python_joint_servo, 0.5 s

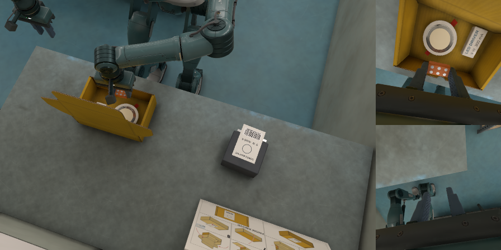R joints 112 76 -100 126 -79 96 -130, 347 -308 124, 0 0 -100, 1 -100 0, 34. L joints 107 14 -103 84 -73 84 -108, 480 21 115, 1 0 -100, 9 -100 0, 41. Torso joints 287. Base. Camera 838 361 1080, -31 -10 -95, -30 95 0
right.servo_j([1.961, 1.318, -1.746, 2.192, -1.379, 1.678, -2.273])
right.gripper.move(0.034)
left.servo_j([1.869, 0.253, -1.789, 1.462, -1.273, 1.465, -1.885])
left.gripper.move(0.041)
torso.move(0.287)
base.move(0.000, 0.000, 0.000)

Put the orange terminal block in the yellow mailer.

right.servo_j([1.960, 1.318, -1.747, 2.193, -1.379, 1.677, -2.273])
left.servo_j([1.841, 0.045, -1.768, 1.312, -1.266, 1.458, -1.911])
left.gripper.move(0.036)
